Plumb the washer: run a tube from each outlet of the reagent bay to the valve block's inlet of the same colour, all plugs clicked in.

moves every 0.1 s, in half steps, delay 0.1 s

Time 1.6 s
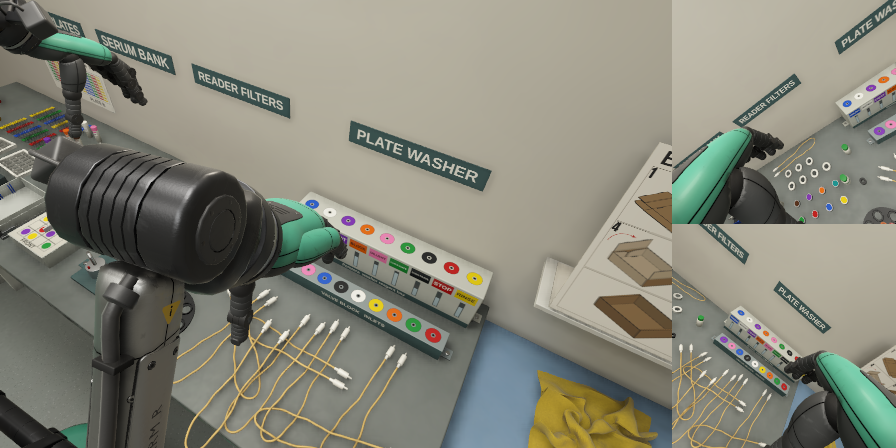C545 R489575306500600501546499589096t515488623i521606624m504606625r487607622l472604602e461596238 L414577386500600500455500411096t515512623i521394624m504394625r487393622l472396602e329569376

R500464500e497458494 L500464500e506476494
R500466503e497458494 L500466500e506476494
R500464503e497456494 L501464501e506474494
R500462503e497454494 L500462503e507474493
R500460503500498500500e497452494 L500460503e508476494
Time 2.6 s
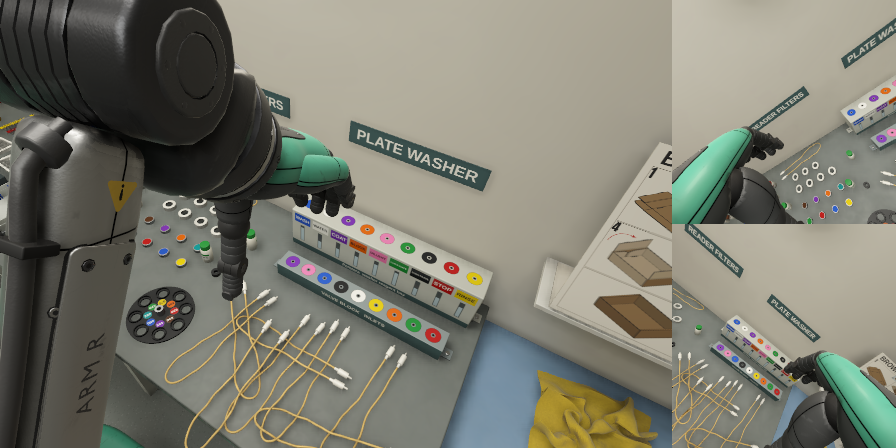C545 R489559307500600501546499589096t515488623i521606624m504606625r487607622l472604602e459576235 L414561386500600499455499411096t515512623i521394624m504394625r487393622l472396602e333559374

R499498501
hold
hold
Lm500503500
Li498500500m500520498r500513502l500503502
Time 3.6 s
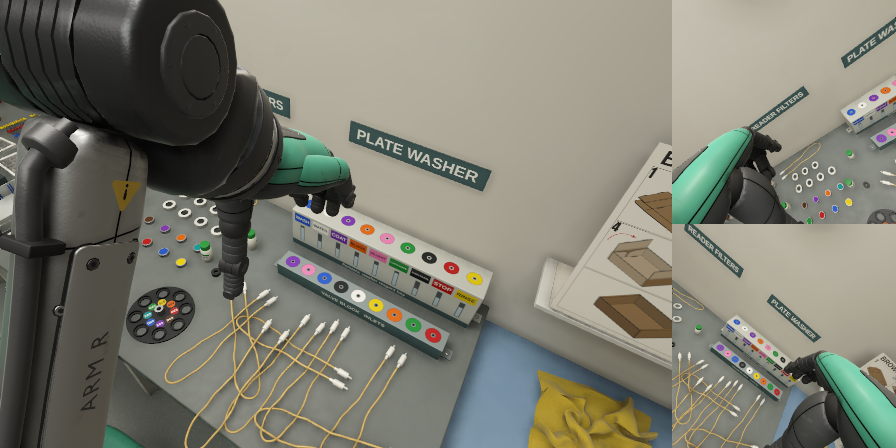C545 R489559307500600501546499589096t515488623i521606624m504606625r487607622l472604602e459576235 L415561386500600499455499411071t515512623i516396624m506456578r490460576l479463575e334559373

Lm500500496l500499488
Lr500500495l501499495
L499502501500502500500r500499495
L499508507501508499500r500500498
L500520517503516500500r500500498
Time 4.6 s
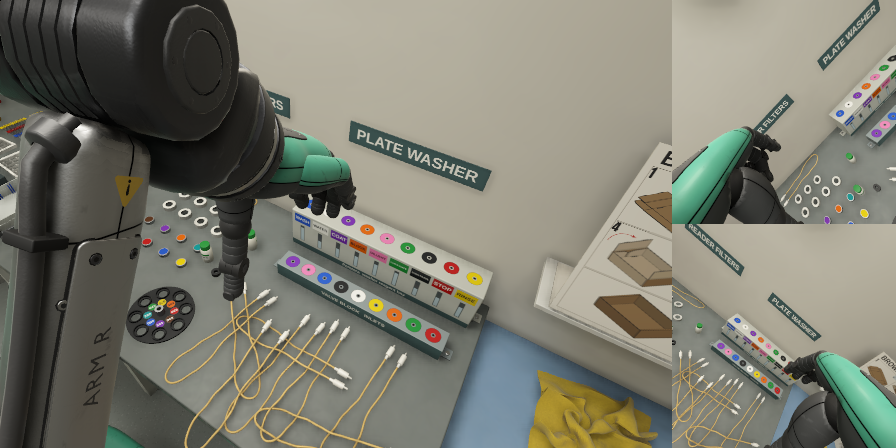C545 R489559307500600500546500589096t515488623i521606624m504606625r487607622l472604602e460576235 L414574396500600508431505428072t515512623i515394624m506456574r490460566l479461560e328571380

R499502499 L480596542528554500500e435602526
L472598537537556500500e427604517
L466600528541558501500e418606506
L462598519547558501500e409602495
L458592506550556501500e407594483
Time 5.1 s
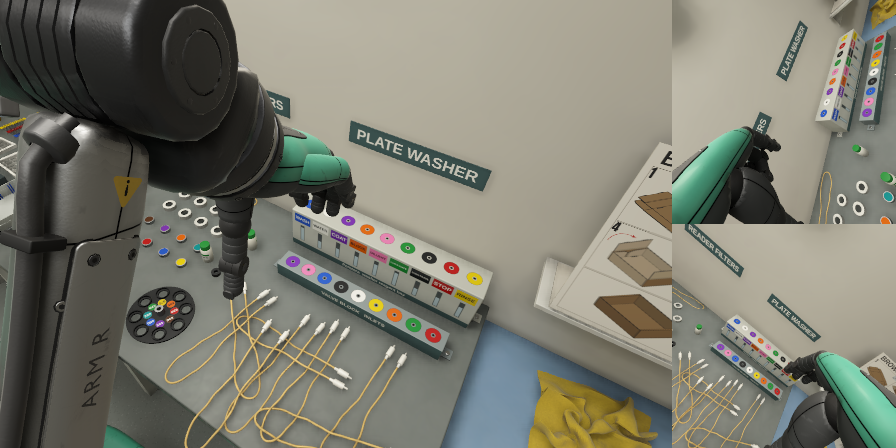C545 R489559307500600501546500589096t515488623i521606624m504606625r487607622l472604602e460576235 L408599406509593536405519475072t515512623i515394624m506456574r490460566l479461560e310597385

L453582490554552503500e404584475
L455572478555550501500e407572466
L456560468554546503500e411560462
L457546461551540503500e416544462
L463536455547536501500e426534463
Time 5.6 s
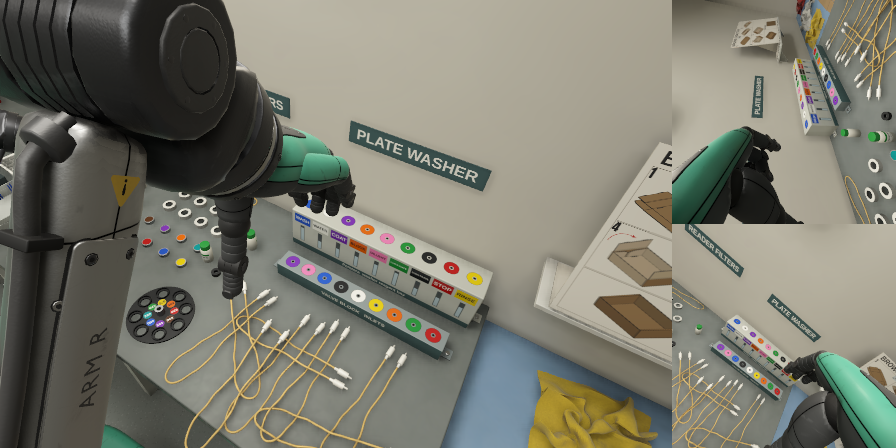C545 R489559307500600501545499589096t515488623i521606624m504606625r487607622l472604602e460575235 L397617402531567567406515529072t515512623i515394624m506456574r490460566l479461560e286618378

L469526455540532500500e438524466
L474518460534526500500e449514472
L480510466525518500500e462508479
L487506476517512500500e474504486
L496502487
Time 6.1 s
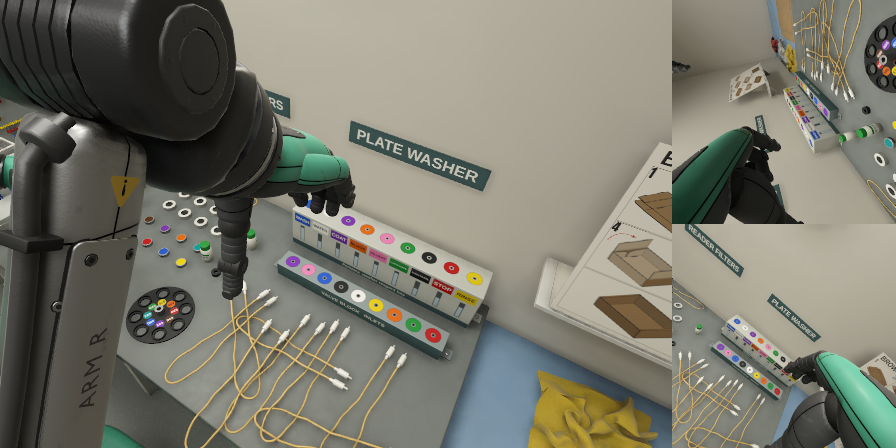C545 R489559307500600501546500589096t515488623i521606624m504606625r487607622l472604602e460576235 L391622392549545575416502554072t515512623i515394624m506456574r490460566l479461560e270624370

L500500497503502500500
L500500500
hold
hold
Rm500499500
Ri498500500m500488501r500494501l500499500
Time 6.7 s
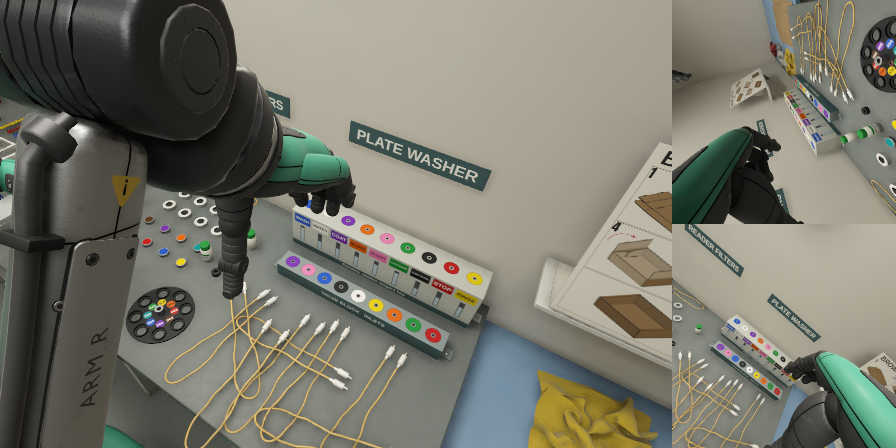C545 R489559307500600501546499589096t515488623i521606624m504606625r487607622l472604602e460576235 L391622391550543575417500555072t515512623i515394624m506456574r490460566l479461560e268624369

Ri496500500m500457488r500467498l502482507
Ri495500500m502442464r502439474l505451500
Rm502457455r502445453l507438474
Ri498500500m502481466r504470452l505457455
Rr502493474l503486462
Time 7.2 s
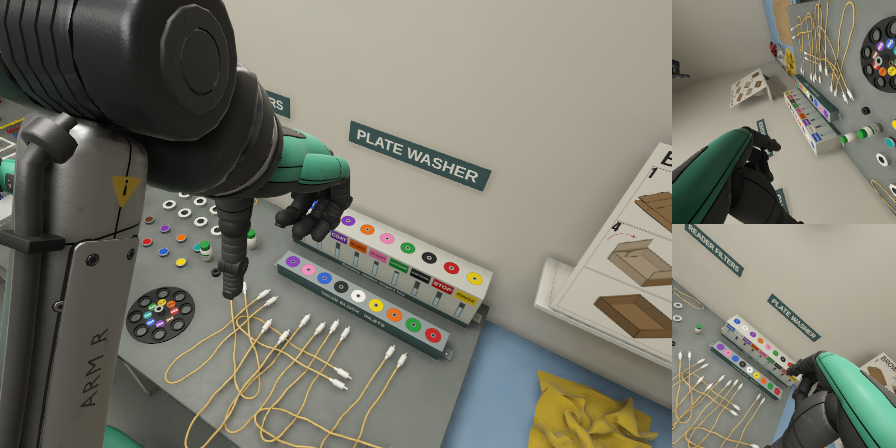C545 R489559307500600501546500589072t515488623i516604624m506546586r490542586l477544591e460576235 L391622391550543575417500555072t515512623i515394624m506456574r490460566l479461560e268624369

Rm500498493r500499492l501500480
Rm500500495r500500495
R500500500r500501495l501500496
R506508497499504501500
R513524493499510504500
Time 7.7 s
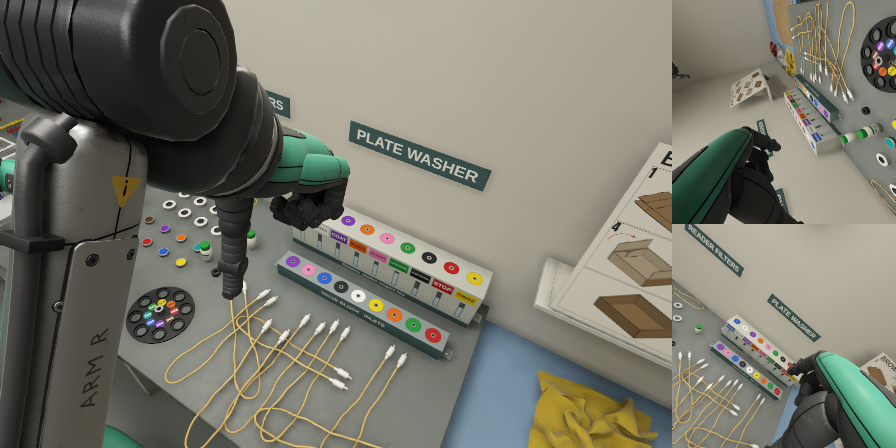C545 R489559307500600501546500589072t515488623i515606624m506544574r490540567l479539560e460576235 L391622391550543575417500555072t515512623i515394624m506456574r490460566l479461560e268624369

R520544486500516506500
R528564480500522508500
R534584474500528514500
R534604474500532517500e483564477
R528622474499534518500
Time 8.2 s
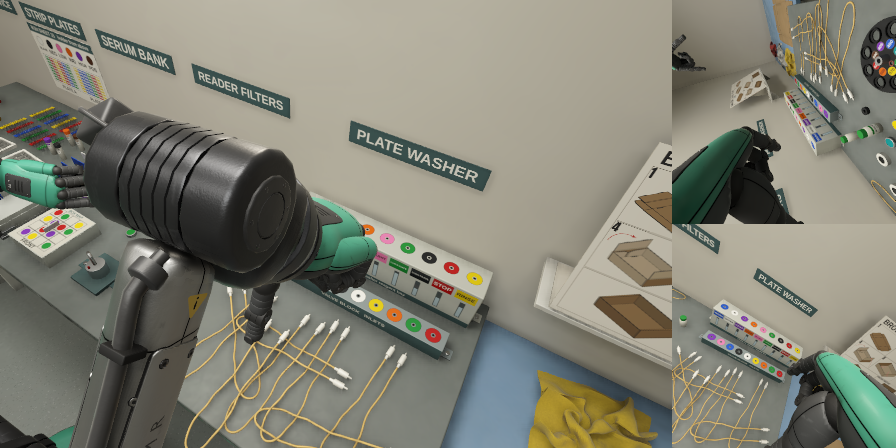C545 R496576302491600501562505578072t515488623i515606624m506544574r490540566l479539559e457583230 L391622391550543575417500555072t515512623i515394624m506456574r490460566l479461560e268624369

R520638480500534520500
R506656486500536523500e460594478
R487664496503534523500e453604487
R468666513504532524500e445608496
R446664528506528525500e435604500 L500498500
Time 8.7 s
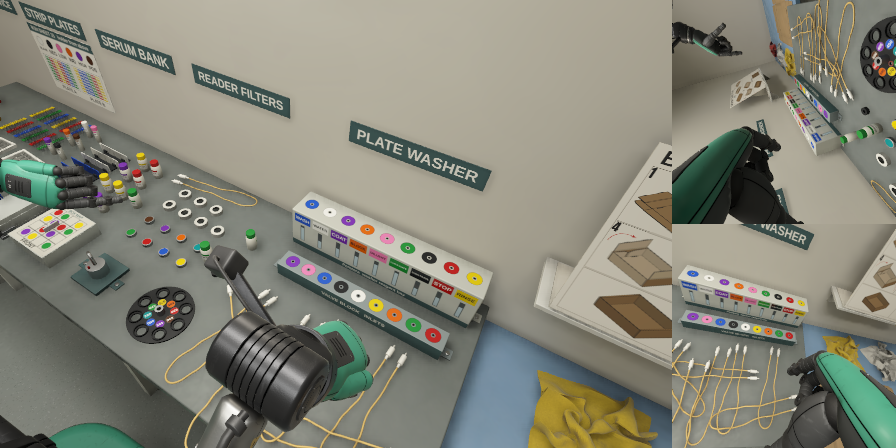C545 R496620300470595508582521554072t515488623i515606624m506544574r490540566l479539559e445612224 L391622391550543575417500555072t515512623i515394624m506456574r490460566l479461560e268624369

R425654547510524527500e428604513
R405638564514522525500e422600524
R393616580516518524500e420592533
R386594592516514518500e418582540
R394570595517512506500e420570544
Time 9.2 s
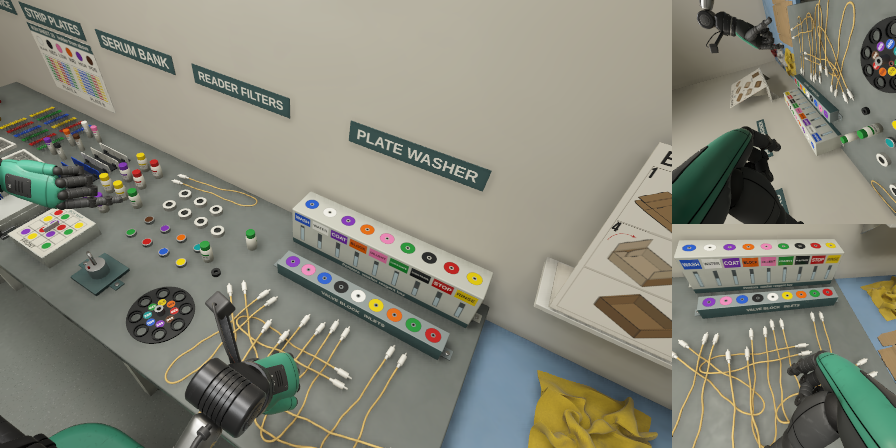C545 R474652315454586524584533542072t515488623i515606624m506544574r490540566l479539559e429633229 L391622391550543575417500555072t515512623i515394624m506456574r490460566l479461560e268624369

R425548578513510490500e431552533
R466530548504506473500e453528519
R503516520496502465500e473510504
R521510501493500462500e486502497
R527504496491500466500e493500493
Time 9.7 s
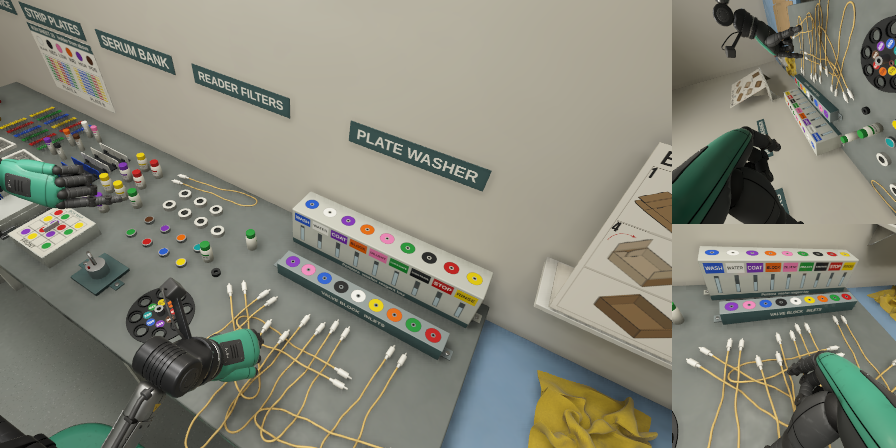C545 R463663330474592529591513539072t515488623i515606624m506544574r490540566l479539559e414644235 L391622391550543575417500555072t515512623i515394624m506456574r490460566l479461560e268623369

R523502494491500472500e496498493
R517498494493498479500e499498493
R510498496497498486500
hold
hold
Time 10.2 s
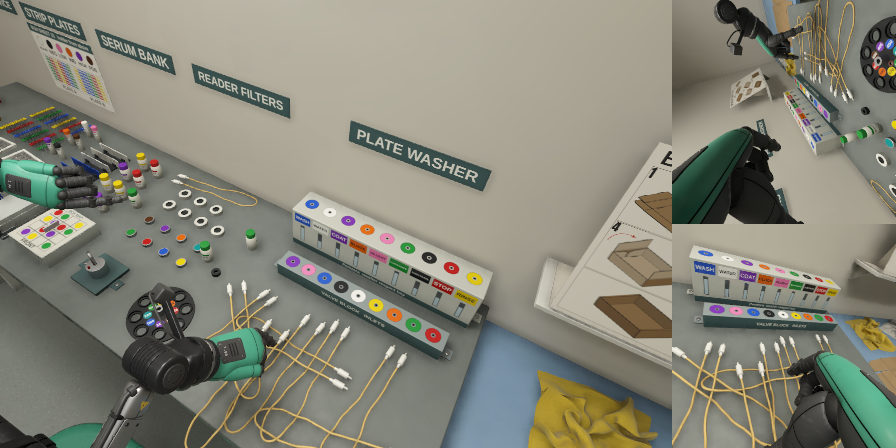C545 R468663328490596525592499539072t515488623i515606624m506544574r490540566l479539559e413644234 L391622391550543575417500555072t515512623i515394624m506456574r490460566l479461560e268624369

hold
hold
B501496500
B505487499
B509476497
B512466496
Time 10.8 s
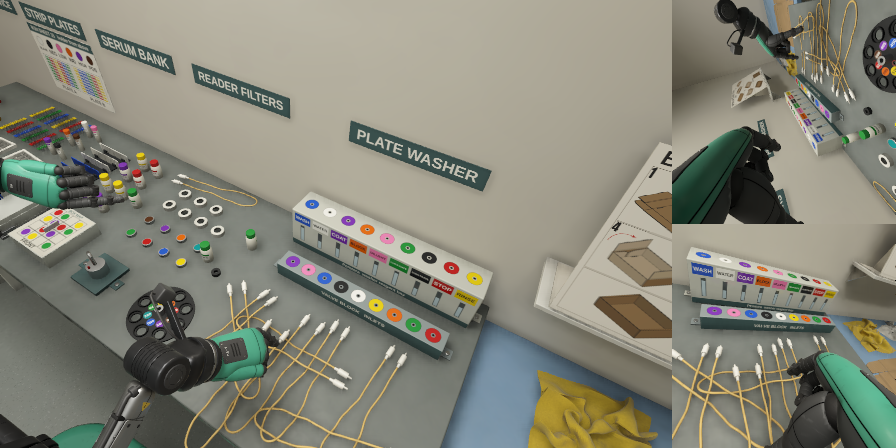C545 R472662328491596525592499539072t515488623i515606624m506544574r490540566l479539559e418644233 L395622390551543575417501556072t515512623i515394624m506456574r490460566l479461560e274624368

R513506499 B515457495
B518448495
B521442494
B522439494
B522437493
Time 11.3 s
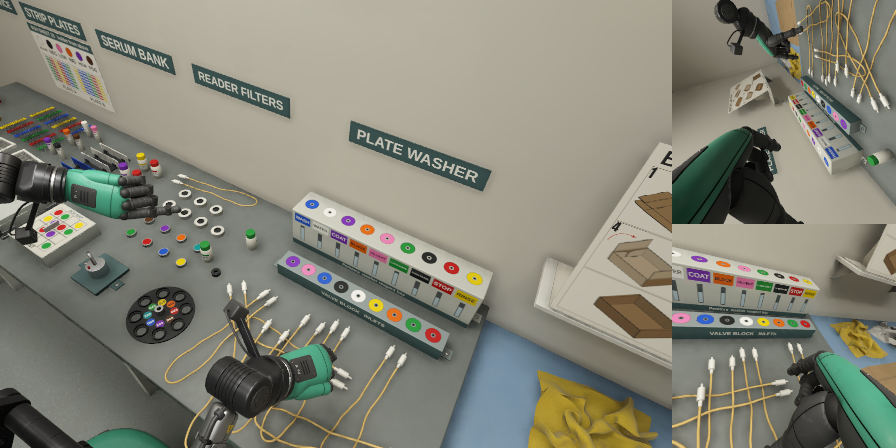C545 R499663321491596525593499537072t515488623i515606624m506544574r490540566l479539559e439644229 L423622385552543574418500557072t515512623i515394624m506456574r490460566l479461560e297624366

B522436493
B522437493
B521440494
B519446494
B517453495
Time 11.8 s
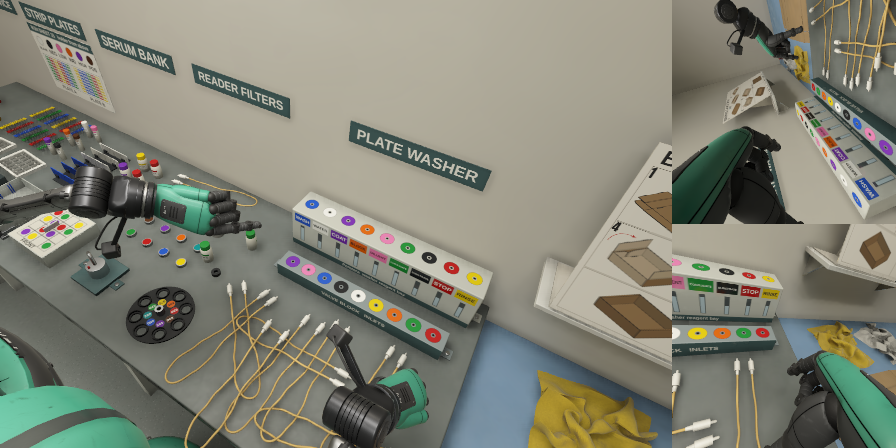C545 R535663312491596525594500535072t515488623i515606624m506544574r490540566l479539559e473644221 L461622378553543573419500559072t515512623i515394624m506456574r490460566l479461560e333624362

B514462496
B510471497
B506482498
B503492499
R493496501
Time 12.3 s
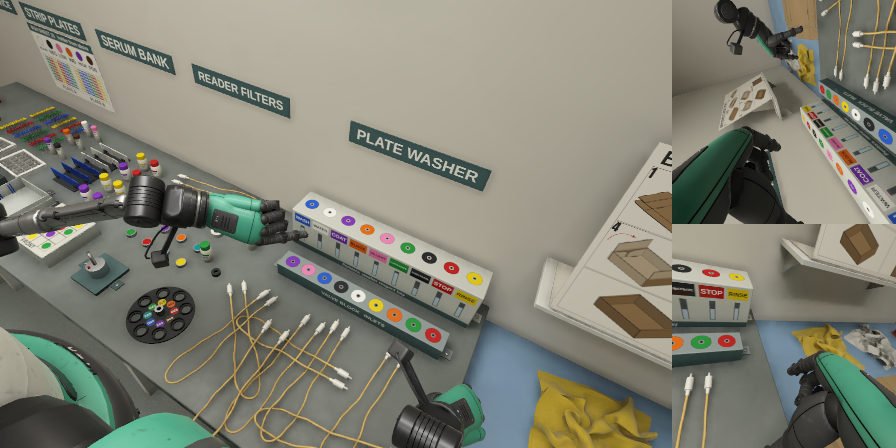C545 R552663308491596525594500534072t515488623i515606624m506544574r490540566l479539559e491644217 L479622375554543572420500560072t515512623i515394624m506456574r490460566l479461560e354624360

hold
hold
hold
hold
hold
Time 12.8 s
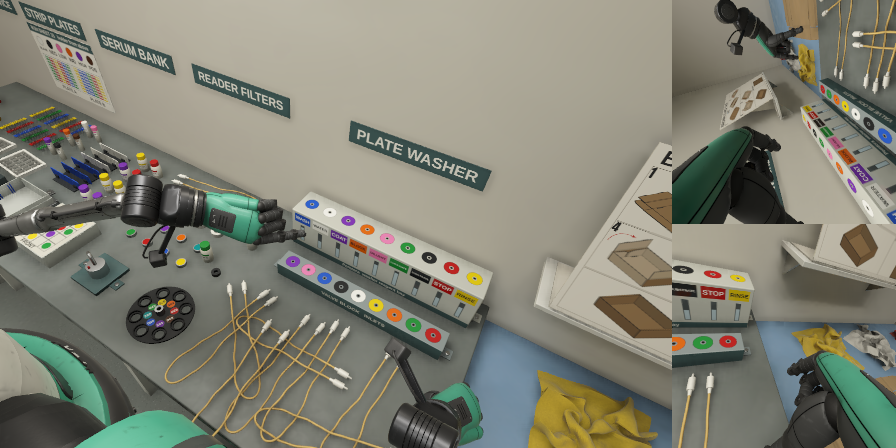C545 R551663308492596525594499534072t515488623i515606624m506544574r490540566l479539559e491644217 L478622375554543572420500560072t515512623i515394624m506456574r490460566l479461560e354624360

hold
hold
hold
hold
R499502504501504501500t500505501i500495501 L503500500t500495501i500505501
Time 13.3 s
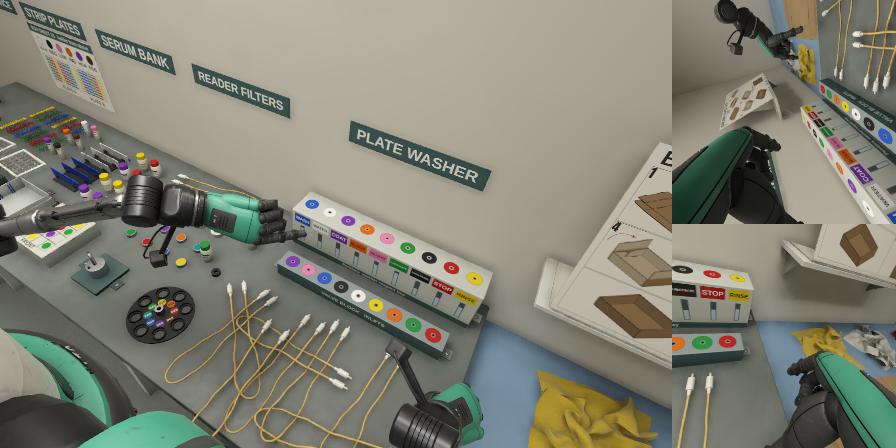C545 R552663308492596525594499534072t515488623i515606624m506544574r490540566l479539559e492644217 L478622375554543572420500560072t515512623i515394624m506456574r490460566l479461560e354624360

R497502511501508501500t500511502i500490502 L506502500501502499500t500489502i500511502
R496502513503510500500t500511501i500488501 L506502500t500489501i500512501
R494502514503510500500t500511499i500487495 L506502500500502500500t500489499i500513495
R496504516503512500500t500510494i500489491 L506502500500502500500t500490494i500511490
R496504518504514501500t500511488i500488484 L507502499501502499500t499489487i500512483
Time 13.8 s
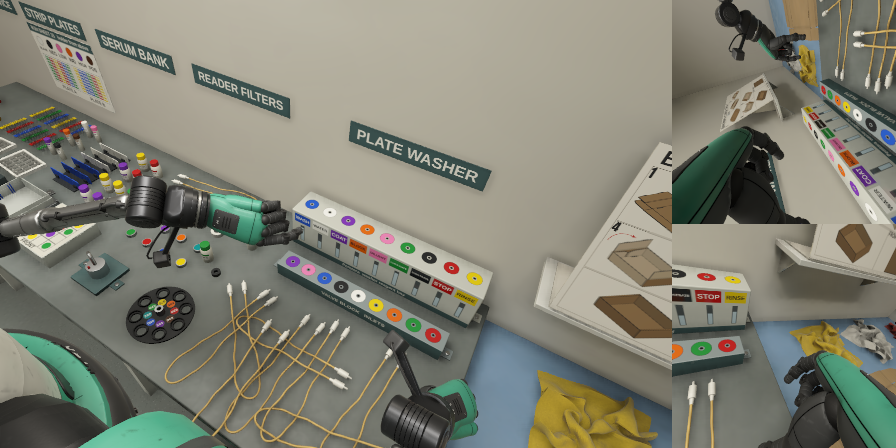C545 R551664311493596528596499527048t515502624i516588623m506544574r490540566l479539559e490646220 L480622375555542572421500561048t515498624i515412623m506456574r490460566l479461560e355624360

R493506524504520501500t501511484i501489487 L507502499501502499500t501489484i501511487
R489508531506524503500t501510488i501490492 L506502500501502499500t501490488i501510493
R489510534507528501500t501512493i501490498 L506502500501502499500t501488493i501510498
R489508537507528501500t500510497i501489499 L507502499501504499500t501490498i502512500
R490508535507526501500t501511499i501492500 L508504497503504500500t501489499i501505500
